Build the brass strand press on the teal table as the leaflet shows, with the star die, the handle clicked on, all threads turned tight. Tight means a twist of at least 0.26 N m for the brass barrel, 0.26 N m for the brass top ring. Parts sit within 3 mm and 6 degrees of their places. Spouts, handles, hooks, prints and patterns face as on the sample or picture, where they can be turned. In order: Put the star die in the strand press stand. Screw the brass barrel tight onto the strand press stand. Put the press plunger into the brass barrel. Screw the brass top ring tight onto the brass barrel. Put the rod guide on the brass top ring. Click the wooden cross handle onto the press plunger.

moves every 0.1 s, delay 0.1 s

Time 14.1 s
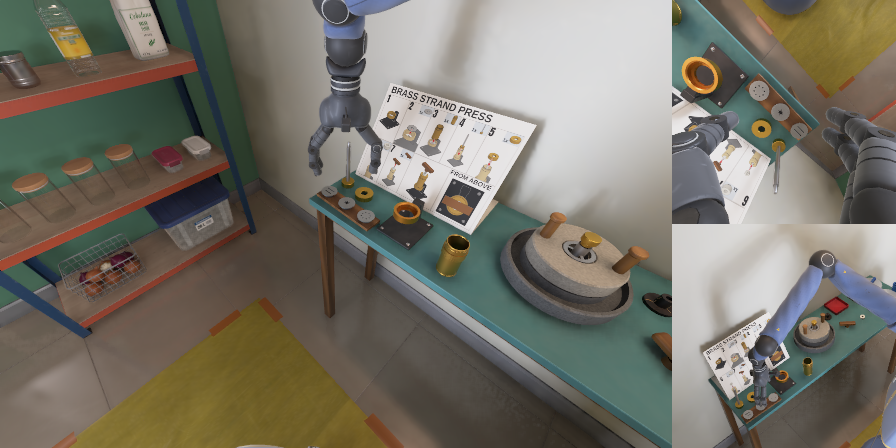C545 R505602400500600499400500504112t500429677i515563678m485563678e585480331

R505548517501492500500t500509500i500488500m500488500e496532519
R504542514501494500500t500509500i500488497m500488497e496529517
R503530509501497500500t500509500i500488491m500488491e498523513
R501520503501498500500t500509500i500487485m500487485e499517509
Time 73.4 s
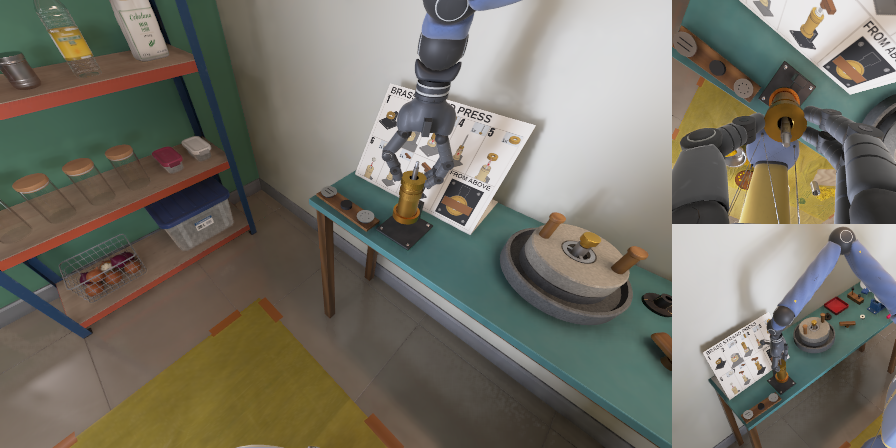C545 R544597385501600500596500472047t500465676i515534678m485535678e617471310

R498501499500549500500
R498501499500549500500e508518510
R499501498500547500500e503509506
R498501498500544500500e502507505
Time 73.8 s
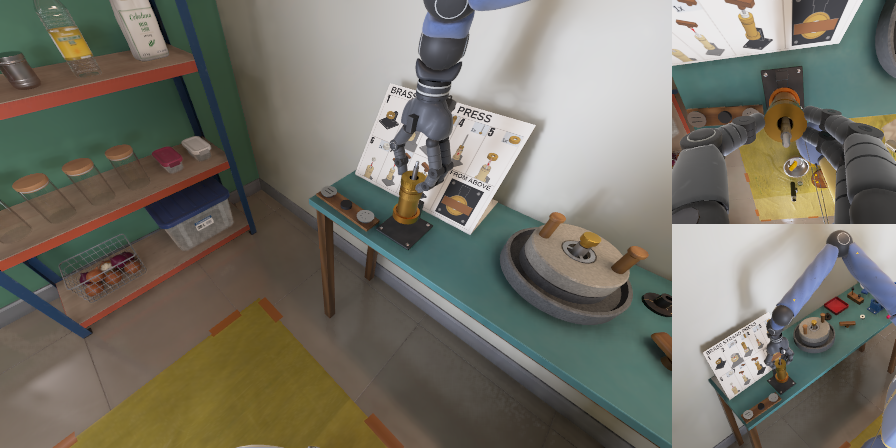C545 R544597386501600500551499414047t500465676i515534678m485535678e621477312

R498501498500543500500
R498501498500545500500e507516507
R498501498500548500500
R498501498500548500500e508517508
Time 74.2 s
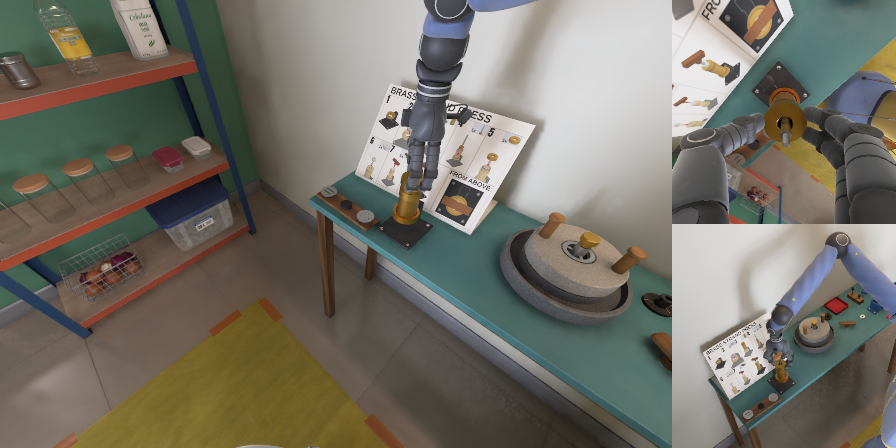C545 R545597385500600499486499401047t500464676i515534678m485535677e623480313

R498501498501549500500
R498501498501549500500e507516507
R498501498500548500500
R498501499500547500500e505515507
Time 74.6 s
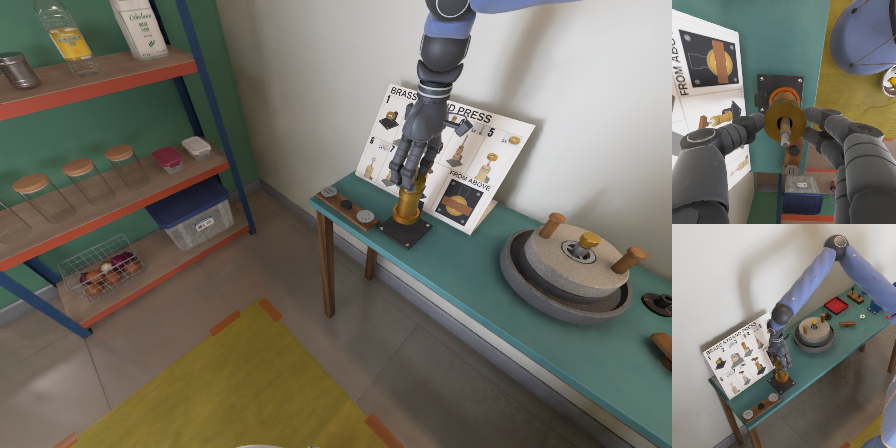C545 R545597385500600500423500436047t500464676i515533678m485534677e626486315

R497501499500547500500
R497501498500547500500e504514506
R497501499500547500500
R497501499500547500500e504514506
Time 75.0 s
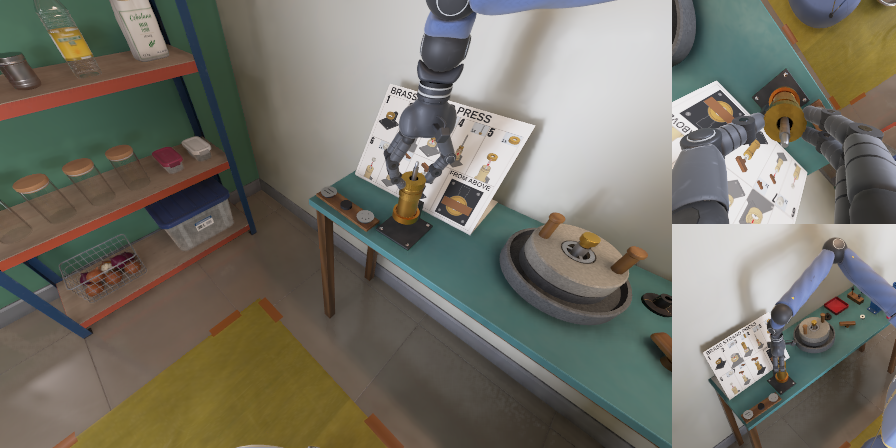C545 R545597385500600499400500502047t500464676i515533678m485534677e628490317

R497501499501547500500
R497501499501545500500e500505503
R497501499500544500500
R497501499500543500500e498499501
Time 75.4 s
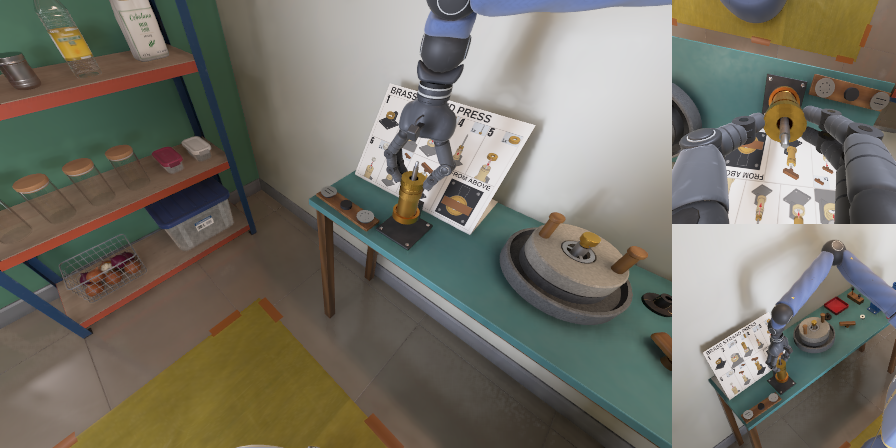C545 R544597385500600500425500566047t500464676i515533678m485534677e630493318

R498501500500544501500e496493498
R498501499500542500500e497495499
R498501500501536500500e493488497
R498501500501529500500t500521494i500483496m500484496e489479494
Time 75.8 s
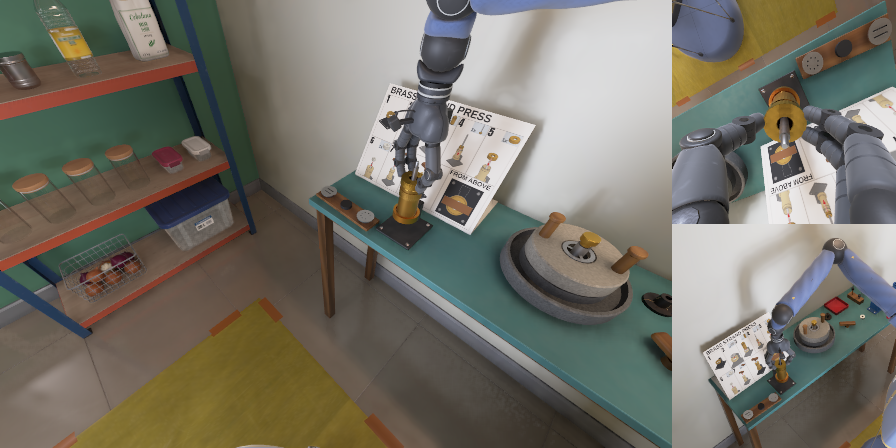C545 R544597385500600500481500598047t500464676i515533678m485535677e628491317

R498501499500517500500t500506499i500495499m500495499e492486496
R498501500500507500500t500499500i500501500m500501500
Rt500498500i500502500m500502500
Rt500497500i500503500m500503500
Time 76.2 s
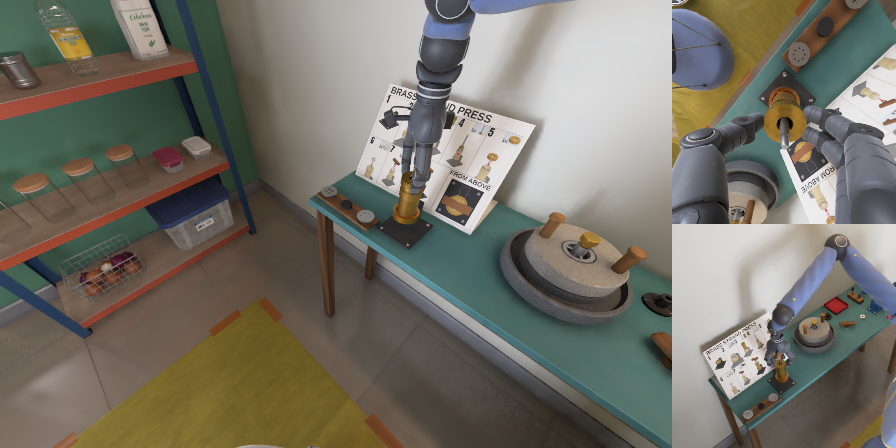C545 R544597385500600500509500600050t500463677i515534678m485536678e625484315

Rt500497500i500505500m500504500
Rt500496500i500505500m500504500
R499500498500499500500
R499500498500494500500t500499500
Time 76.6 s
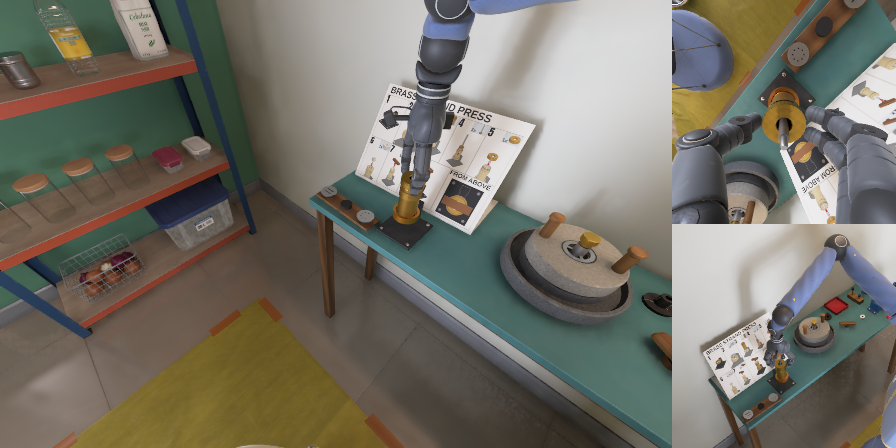C545 R544598385500600500509500600058t500459676i515539678m485539678e625484315

R499500499500486500500
R499501499500472500500e496496500
R499501499500459500500
R498500499500453500500
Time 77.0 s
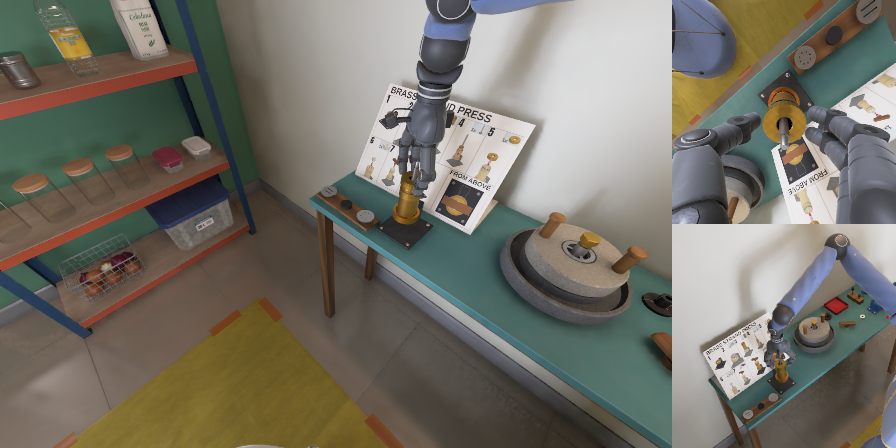C545 R544598385499600500486500599061t500458676i515540678m485541678e625482314

R499500499500452499500e492491499
R499500499500451499500
R499499500500450500500e491490498
R499500500500451500500
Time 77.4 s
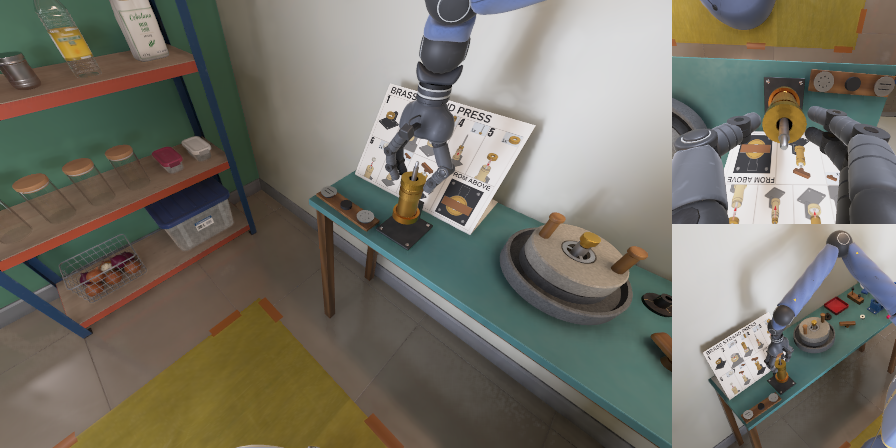C545 R544598385500600500424500565061t500458676i515540678m485541678e622477312

R499500500500451500500e490491499
R499501499500451500500
R499501499500451499500e488490499
R499500500500450499500
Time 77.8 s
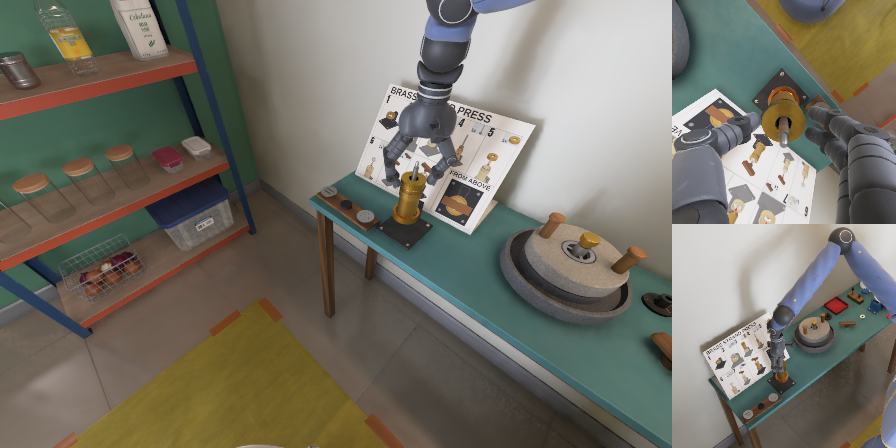C545 R545598385499600499400499496061t500458676i515540678m485541678e618472310

R498499500500451500500e487490499
R498500500500451500500
R498500500500451500500e486490499
R498501500500451500500
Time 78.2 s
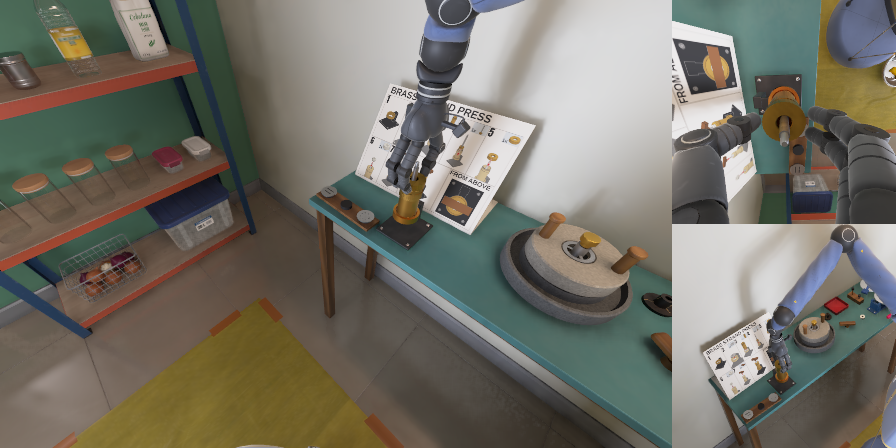C545 R545598385500600499430499429061t500458676i515540678m485541678e612465307

R498500499501450500500e485491499
R498500499501451500500
R498500499500451499500e483491499
R498501499500450499500
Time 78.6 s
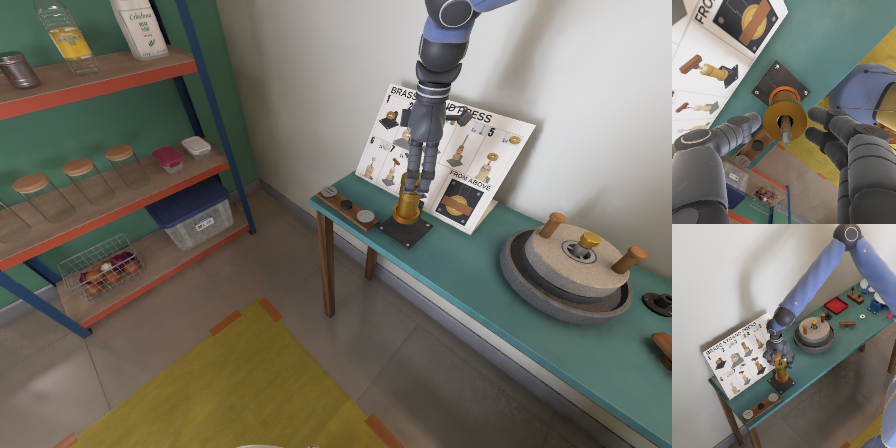C545 R544598385500600500497500400061t500458676i515540678m485541678e606459304

R498500499500449500500e482491499
R498500499500449500500
R498500499500448500500
R498501498500448500500e481492500
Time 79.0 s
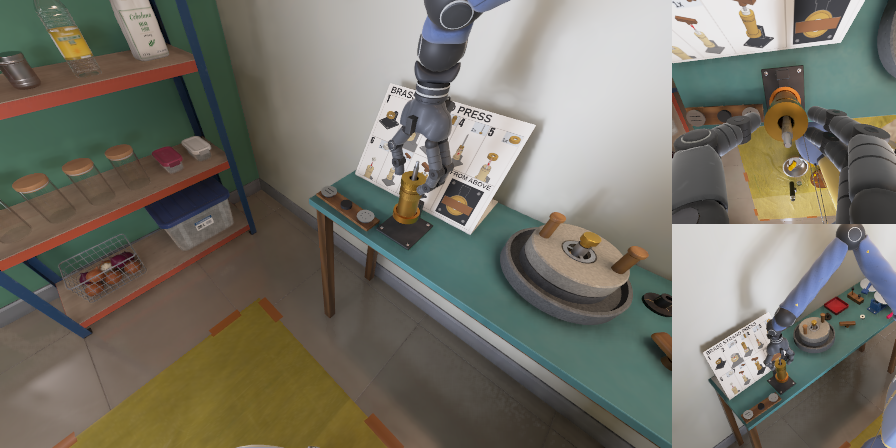C545 R544598386500600500567499426061t500458676i515540678m485541678e597452301

R499500498500448500500
R498500498501449500500
R498500499501451500500e482495500
R499500499500452500500e486498503
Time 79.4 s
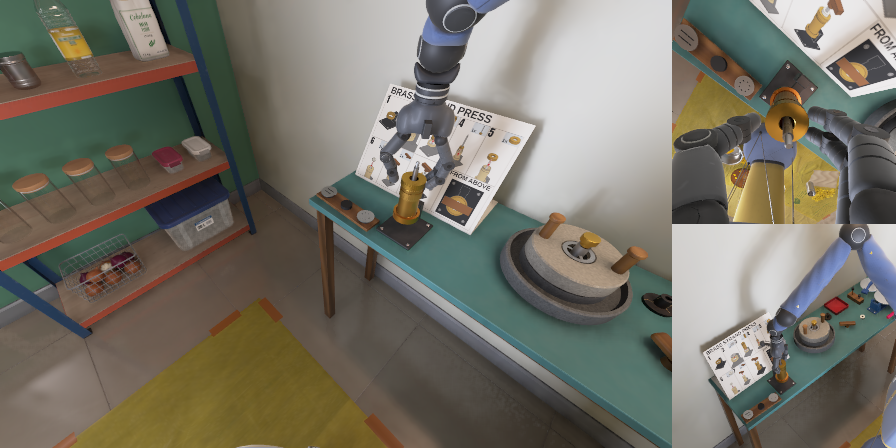C545 R544598385500600500600500495061t500458676i515540678m485541678e589447298

R499500499500452499500e496503506
R500501499500453499500e503506507
R500501498500456500500t500505500i500495500m500496500e506508508
R499500498500464500500e514512510
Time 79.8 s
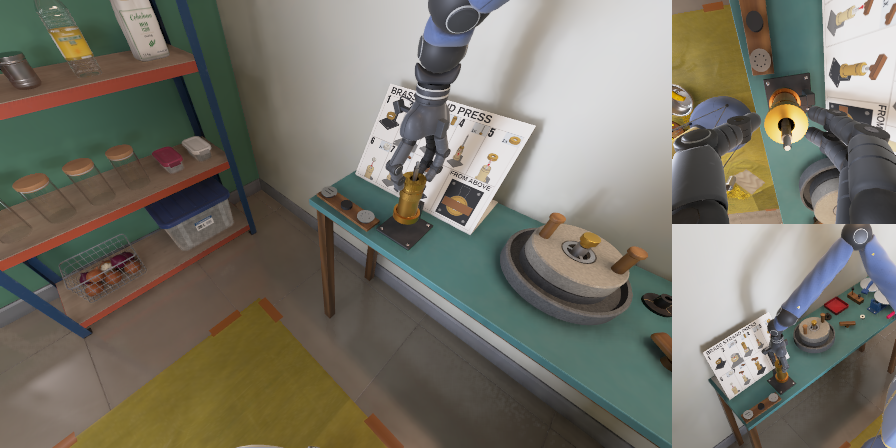C545 R544598385500600501578499563061t500458676i515540678m485541678e585445297

R499500499500475500500t500505500i500495500m500496500e519515512
R499501499500487500500t500505500i500495500m500501500
Rt500501500i500499500m500500501
Rt500512497i500492498m500492499e503507509
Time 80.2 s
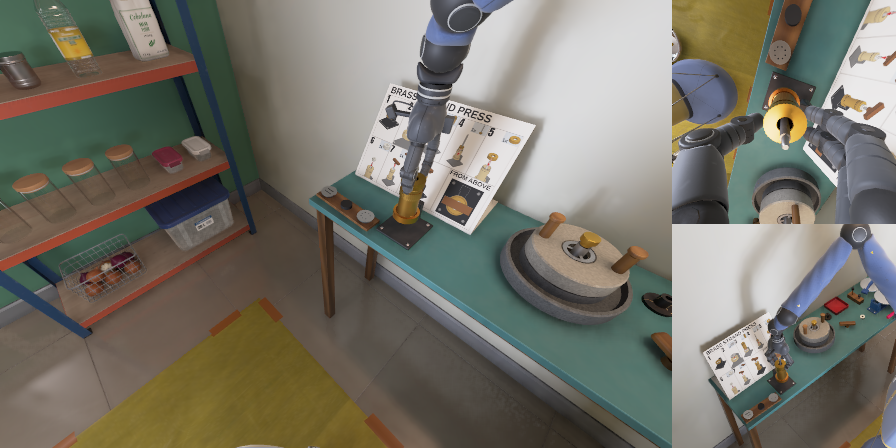C545 R544598385499600501547500588052t500462677i515536678m485538678e590447298

R498500499t500522493i500483495m500483496
Rt500529490i500477493m500477494
R498500499500503500500e505509509
R498500499500513500500t500529490i500477494m500477494e520518514
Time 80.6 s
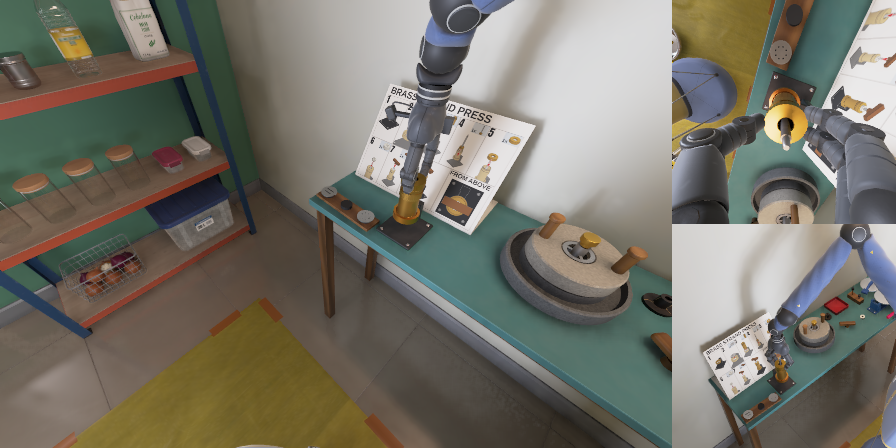C545 R544598385500600501547500588048t500465676i515535677m485536678e591447298

R499500500500525500500e532526518
R499500500500538500500
R499500500500546500500
R498500499500549500500
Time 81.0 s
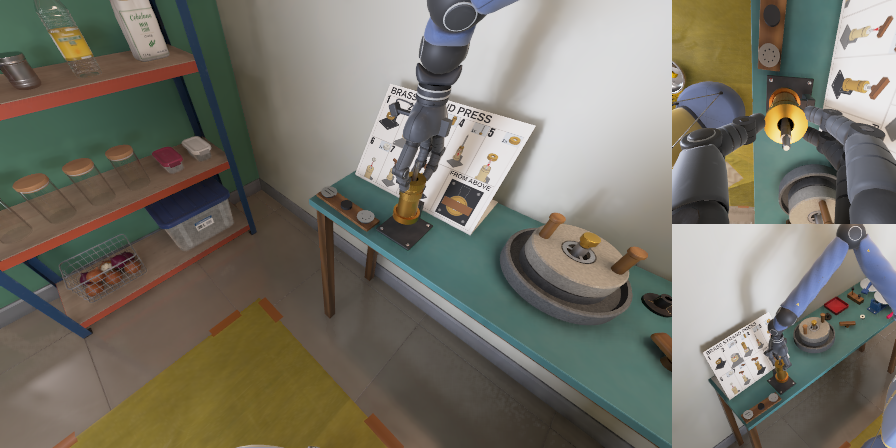C545 R544598385500600501575500566048t500465676i515534677m485536678e601454302

R499500499500550500500
R499500499500550500500
R499500498500550500500e512519512
R499500498500550500500
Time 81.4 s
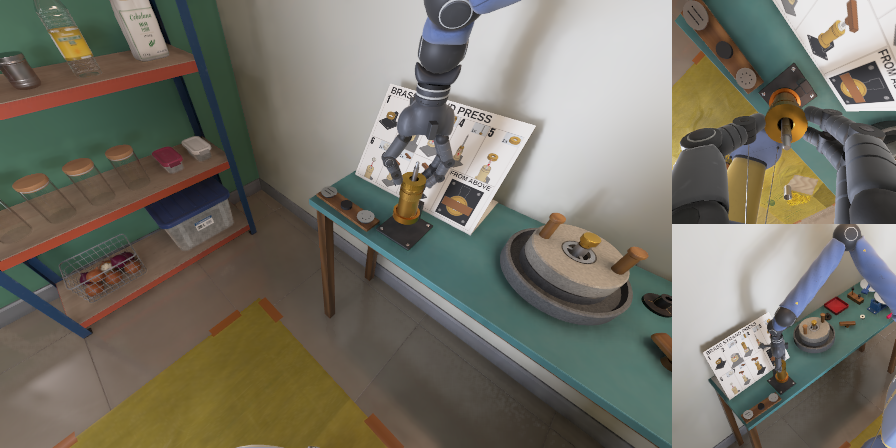C545 R544598385500600501600500497048t500465676i515535678m485536678e608461305

R499500498500550500500
R499500498500550501500e512519511
R499500497500550501500
R498500497500550500500
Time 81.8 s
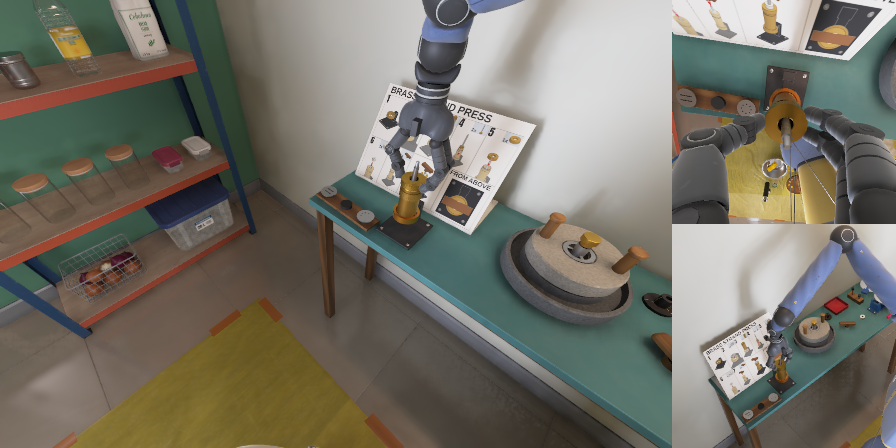C545 R544598385501600500571500429048t500465676i515534678m485536678e613467308

R498500497500550500500e509518511
R498500497500550500500
R498500497500550501500
R497501497500550501500e510519509
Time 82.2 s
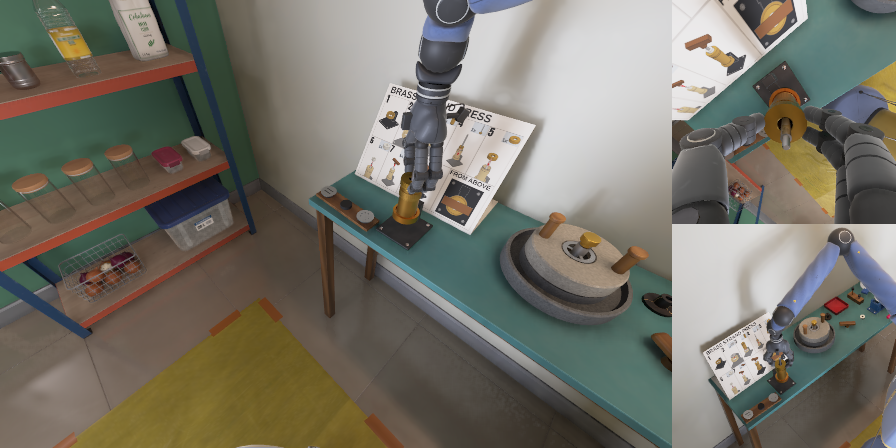C545 R545598385501600500503500400048t500464676i515534678m485535678e618473310

R497500497500549500500
R497500498500548500500
R497501498500547500500e507516508
R497500498500547500500
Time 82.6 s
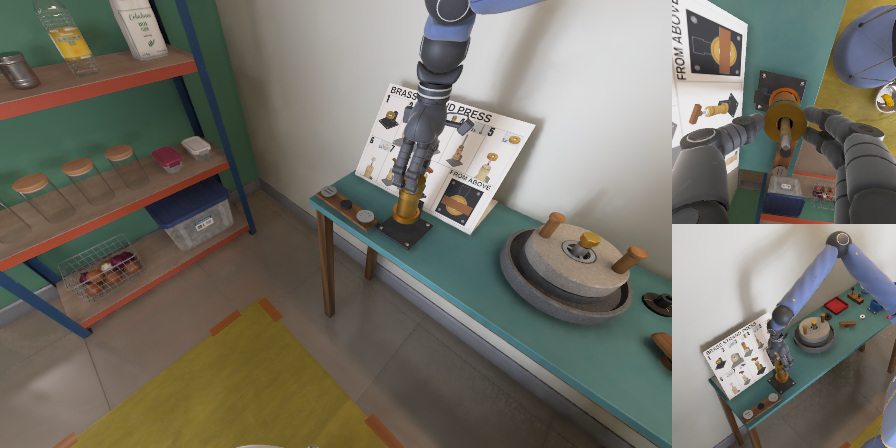C545 R545598385500600499434499425047t500464676i515534678m485535678e623479313

R497500498500547500500
R497501498500548500500e506516508
R497501498500548500500
R497500499500548500500e505515507
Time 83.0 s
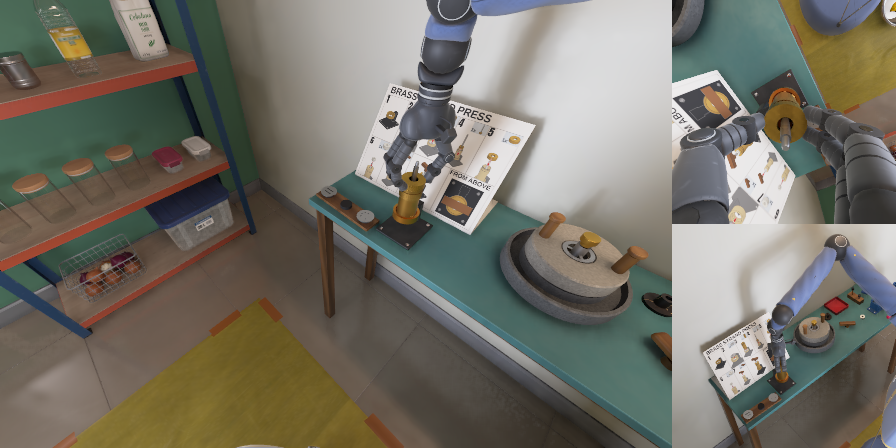C545 R545598385499600499401499487047t500465676i515534678m485535678e626485315

R497500499500547500500
R497501499500547500500e504514506
R497501499500548500500
R497500499500548500500
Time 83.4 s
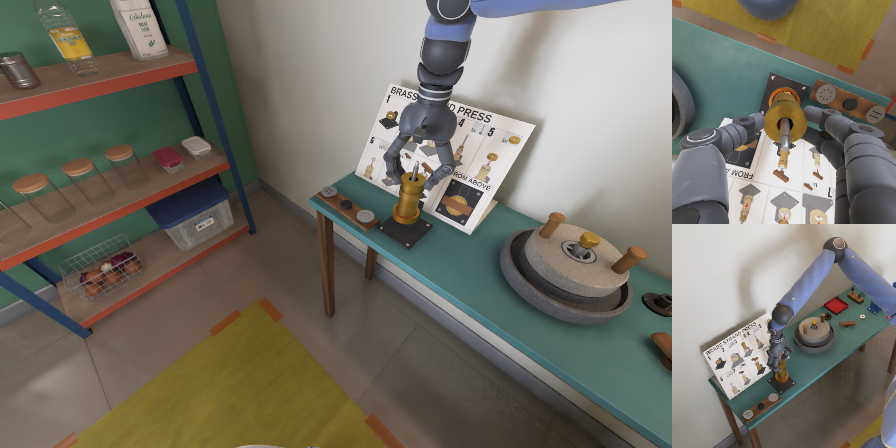C545 R545598385499600500417500556047t500465676i515534678m485535678e628490316

R498501499500548500500e503513506
R498500499501546500500
R498500499501539500500e497498501
R498501499500531500500t500524493i500482496m500483496e491484497
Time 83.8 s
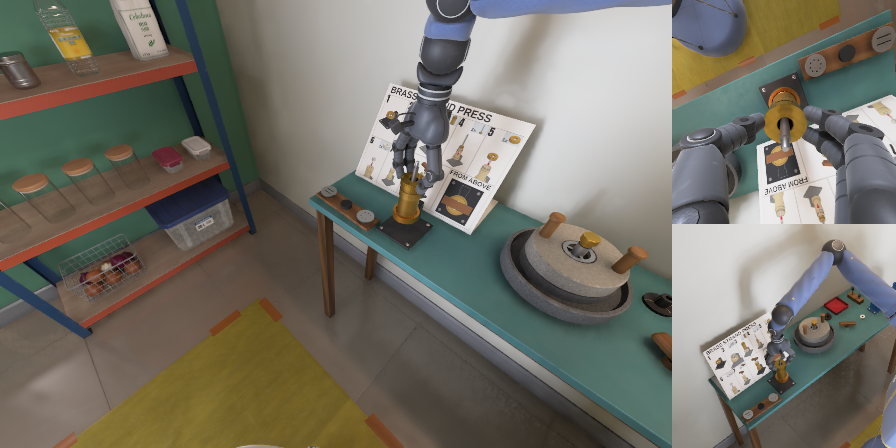C545 R544598384499600500475499597047t500465676i515534678m485535678e630494318

R498500499500519500500t500509498i500493499m500493499e491484496
R499500499500508500500t500499500i500501500m500501500e494491498
Rt500498500i500502500m500501500
Rt500497500i500502500m500502500
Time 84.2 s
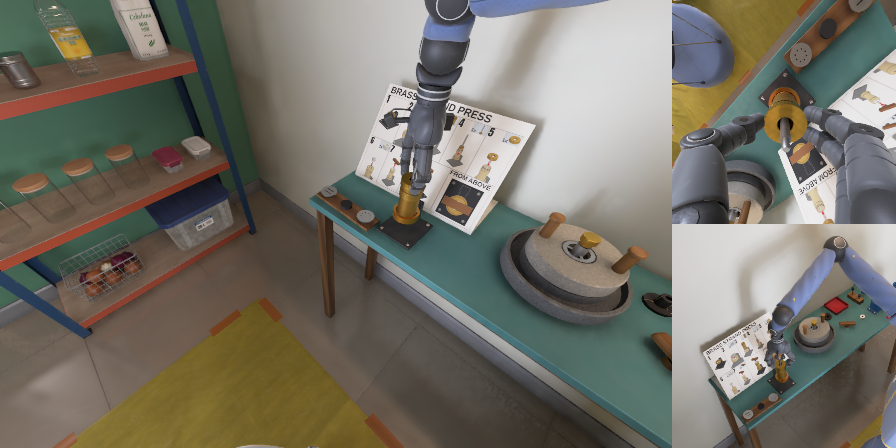C545 R544598385500600500506500600050t500464676i515535678m485537678e627487316

R499501499500500500500t500496500i500503500m500503500
Rt500495500i500505500m500504500
Rt500497500m500503500
R498500499
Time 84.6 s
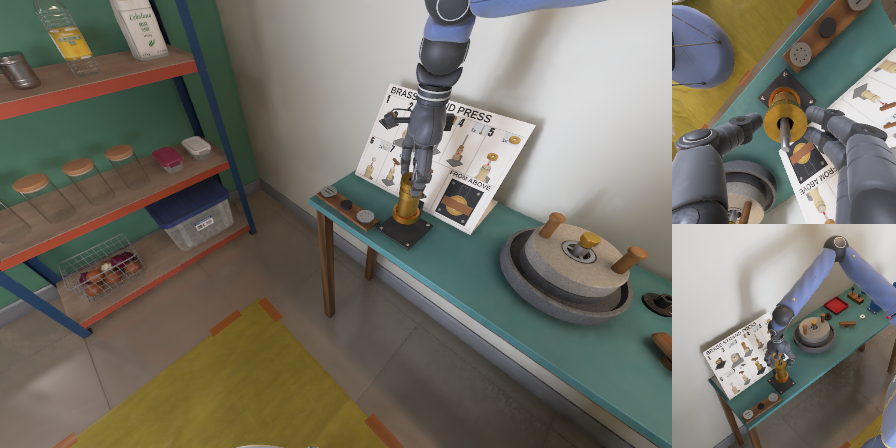C545 R544599385500600500506500600058t500459676i515538678m485540678e627487315

R498500499500498500500i500501500
R498500499500492500500
R499500499500481500500e497498501
R499500499500466500500
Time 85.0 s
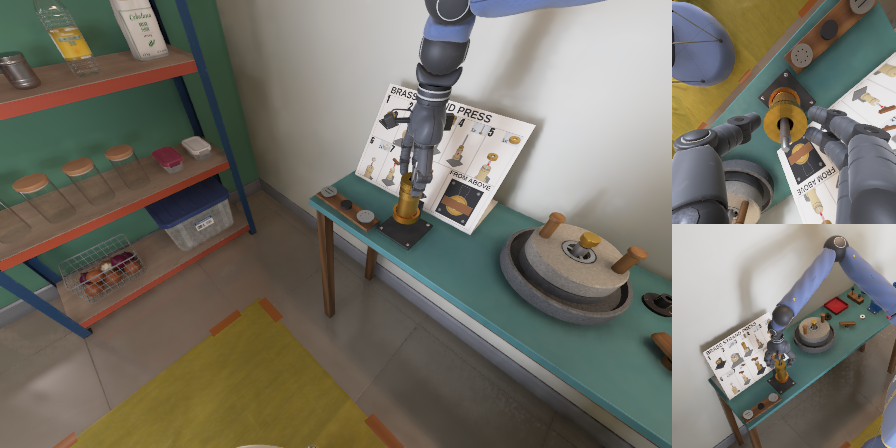C545 R544598385499600500501500600061t500458676i515541678m485541678e627486315

R499500499500457500500e494493499
R499501499500454499500
R499501500500453499500e493492499
R499500500500452500500
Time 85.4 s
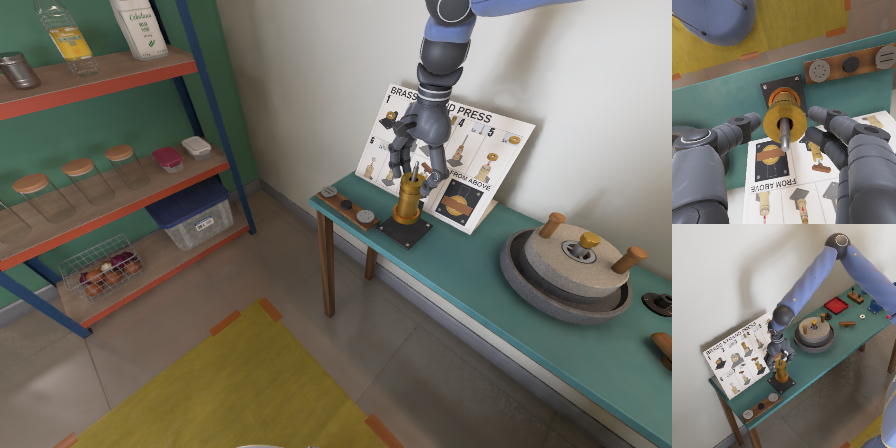C545 R544599385500600500445500583061t500458676i515541678m485541678e625482314

R499500499500452500500e493491498
R499500499500452500500
R498500500500452500500e490491499
R499501500500451500500
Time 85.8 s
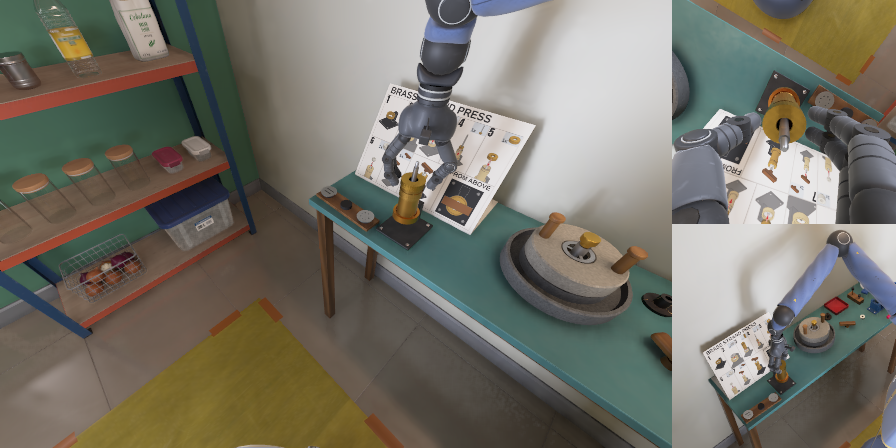C545 R545598385499600500403499526061t500458676i515541678m485541678e622477312

R499500500501451499500e489490499
R499500500501451499500
R498500499500451500500e487490499
R498500499500451500500
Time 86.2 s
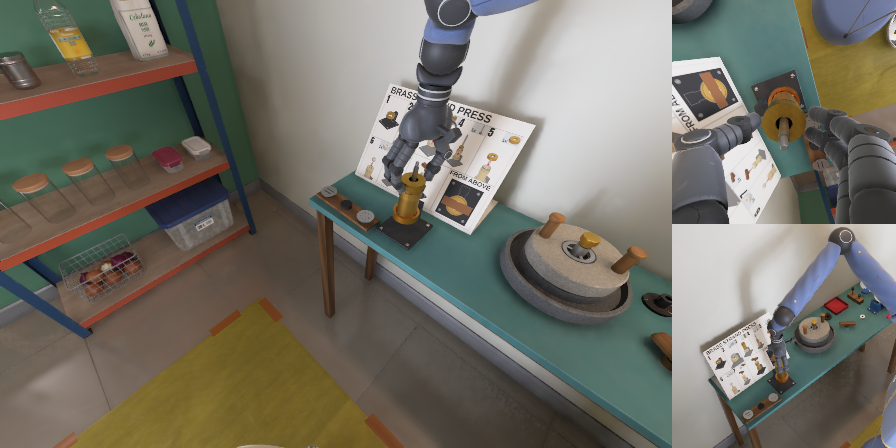C545 R545599385500600500412500453061t500458676i515541678m485541678e617471309

R498500500500451500500
R498500500500451499500e485490500
R498501499500450499500
R498500499500450500500e484489499
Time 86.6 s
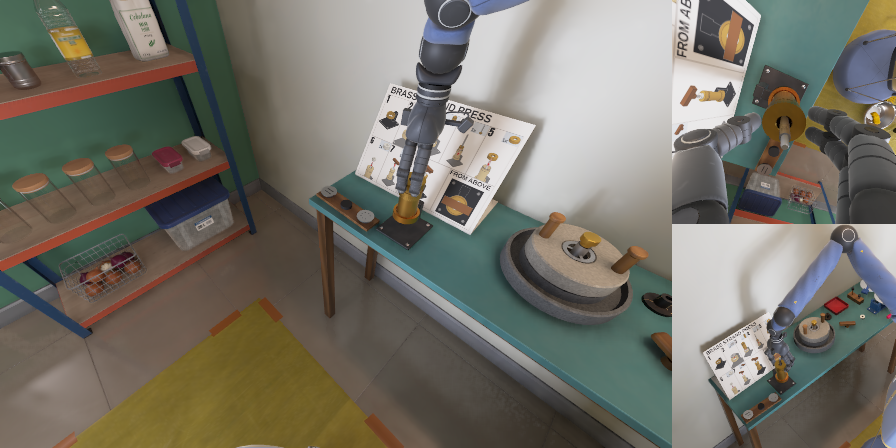C545 R544599385500600499467499406061t500458676i515541678m485541678e611464307

R498500499500451500500
R498499499501451500500
R498501499500451500500e484492499
R498501499500450500500
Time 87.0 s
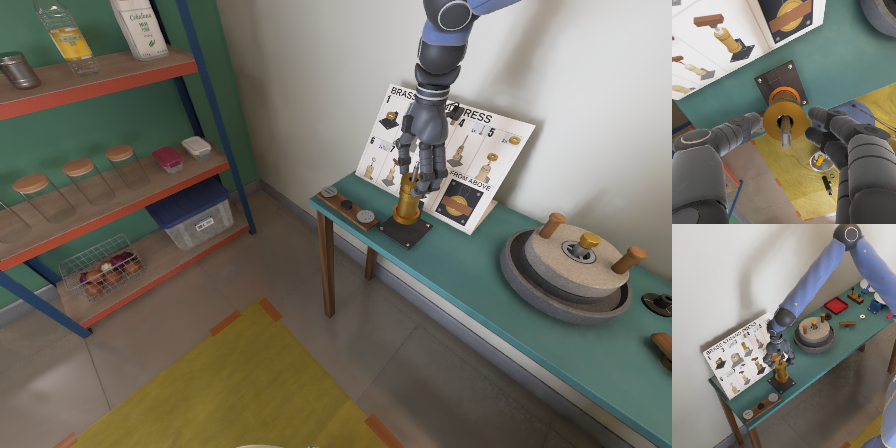C545 R544599385500600500540500408061t500458676i515541678m485541678e605458304

R498500499500449499500
R498500498500449499500e482491499
R498500498500449500500
R498500499500448500500e482492499
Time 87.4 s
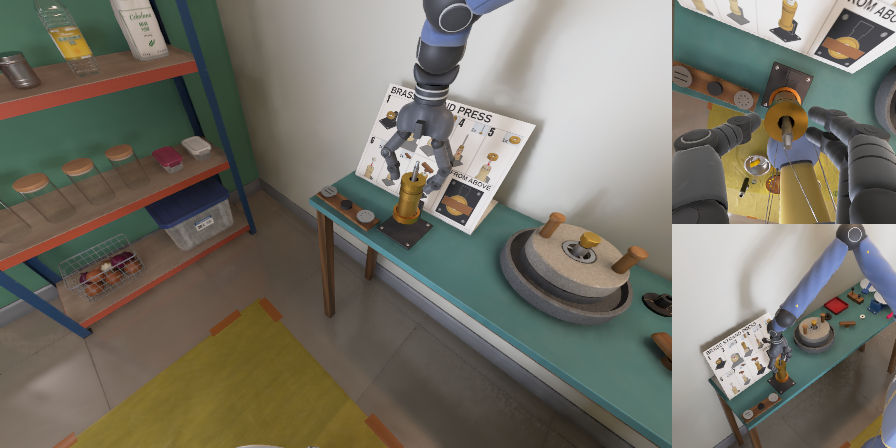C545 R544598385501600500592499462061t500458676i515541678m485541678e596452301

R499500499500449500500
R499500498500449500500e481494500
R499500499500450500500
R499500499500452500500e493501504
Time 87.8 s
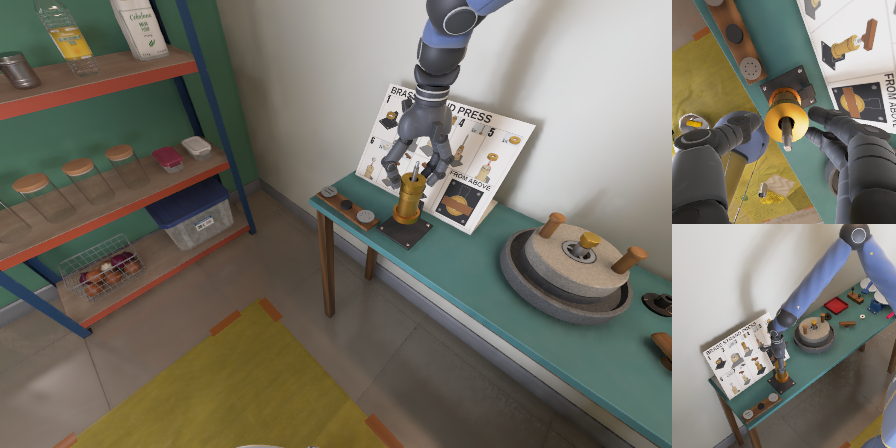C545 R544598385500600500592500538061t500458676i515541678m485541678e588446298

R499500499500458500500t500505500i500495500m500495500e508508508
R500501498500467500500e518514511
R499501499500479500500i500495500m500495500e519514512
R498501499500491500500t500505500i500495500m500501500
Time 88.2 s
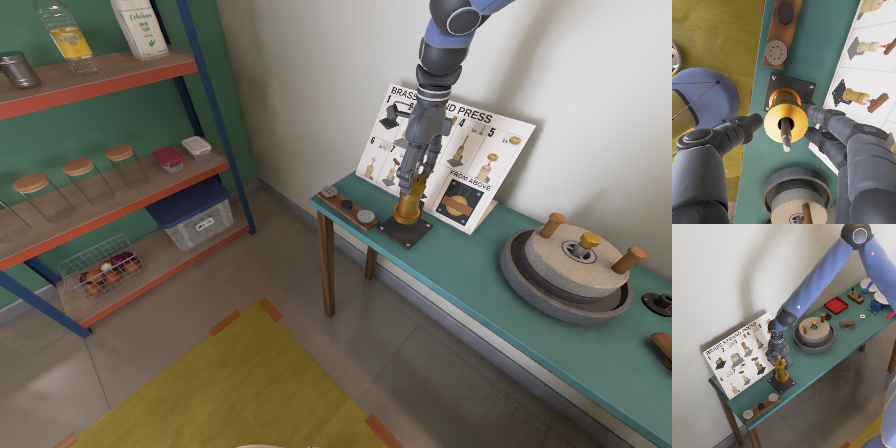C545 R545598385500600500552500585055t500461676i515538678m485538678e589446298

Rt500501500i500499500m500499500
Rt500510498i500493498m500492498
Rt500520494i500484496m500482496
R499500499500505500500t500528490i500477493m500475493e510512510
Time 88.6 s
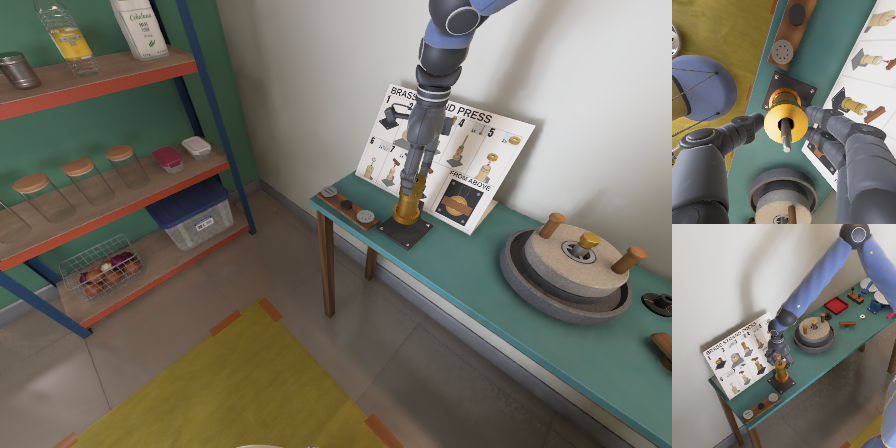C545 R544599385500600500545500589051t500464676i515537678m485538678e590448299

R498500499500515500500e526521515
R498500499500528500500t500528490i500476493m500475493e543535521
R498500499500541500500e555551528
R499500499500549500500t500527491e547550526
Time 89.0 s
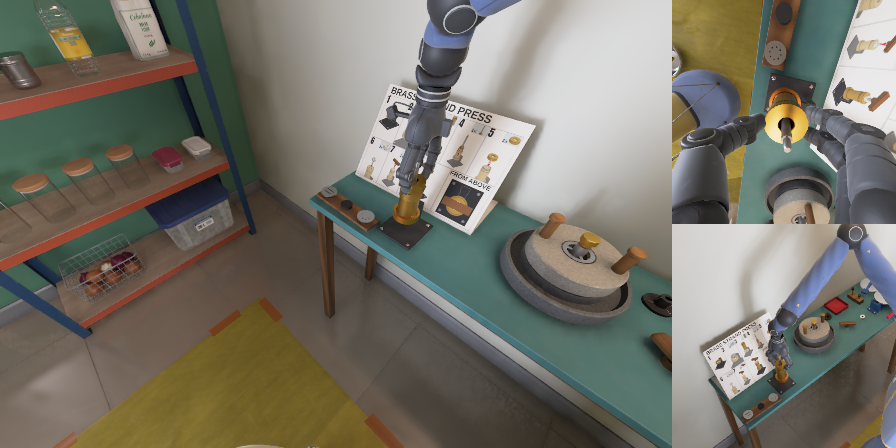C545 R544599385500600501564500577048t500466676i515535678m485537678e601454302

R499500499500550500500
R498500499500549500500
R498500499500549500500
R498500499500549500500
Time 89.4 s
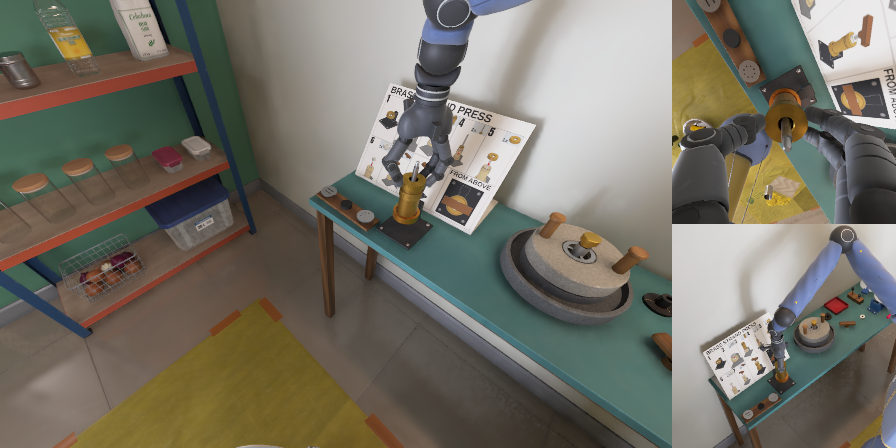C545 R544599385500600501599500515048t500466676i515535678m485536678e615468308

R498500498500549500500e507517511
R498500498500549500500
R498500498500548500500
R498500498500548501500e507517509
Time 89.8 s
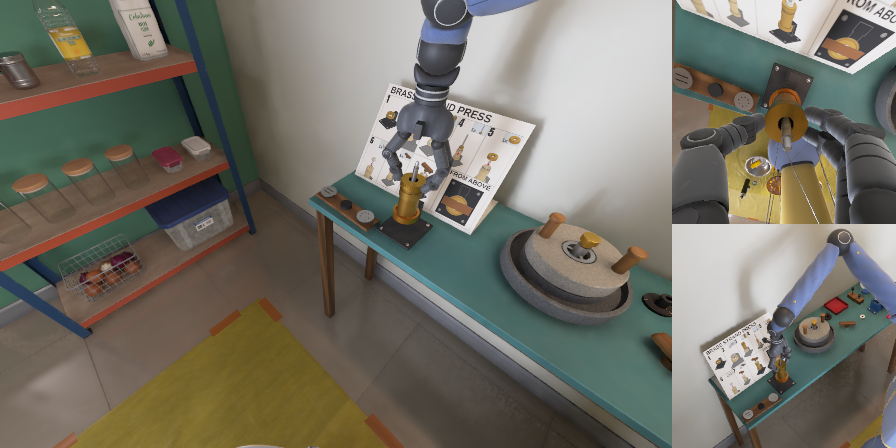C545 R544599385501600500583500445048t500465676i515535678m485536678e619474311

R498500498500549501500
R498500498500549500500
R498500498500546500500e502511507
R497500498500539500500t500529490i500478494m500477494e499505504
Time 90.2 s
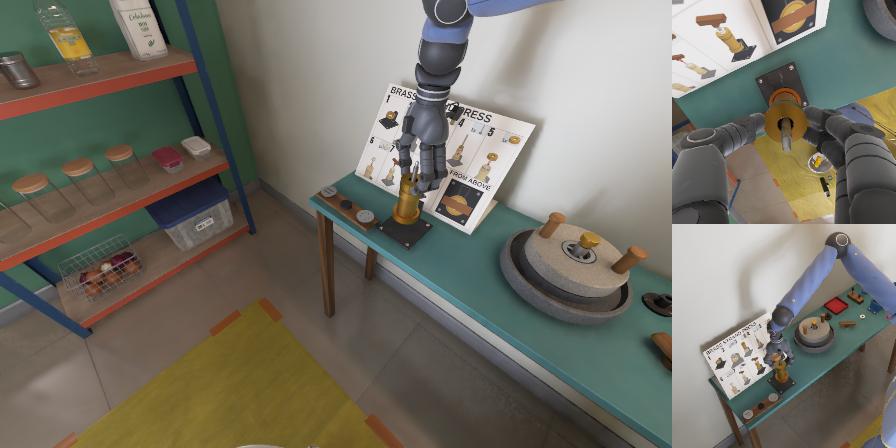C545 R544599385500600500525500403048t500465676i515534677m485535678e623480314

R497500498500533500500
R497500498500527500500
R497500498500524501500
R497500499500523501500e502508505
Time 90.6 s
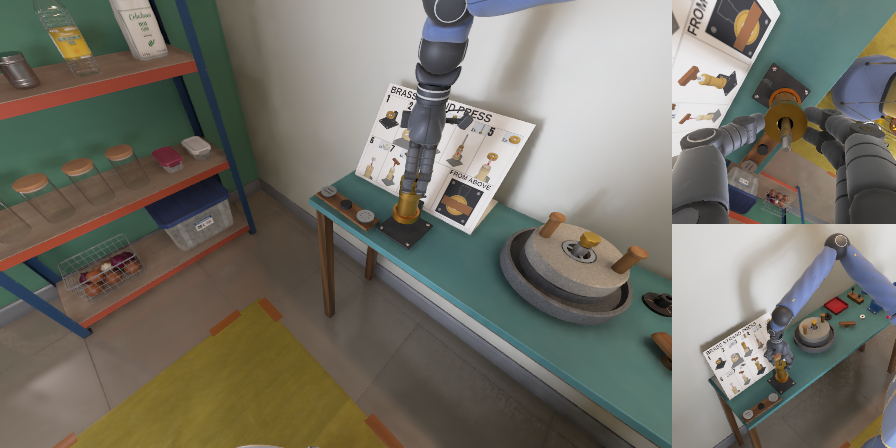C545 R545599385500600500474500403048t500465676i515534677m485535678e624482314

R497500499500522500500
R497500498500522500500
R497500499500523500500e496498501
R497500499500523500500e492492500
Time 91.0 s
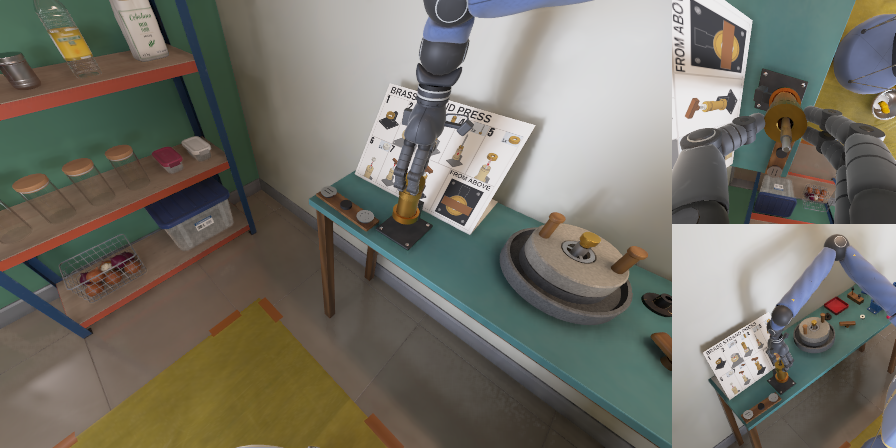C545 R545599385500600499443499418048t500465676i515534678m485535678e625485315

R497500499500522500500
R497500499500522500500
R497500499500522500500
R497500499500523500500e502508504
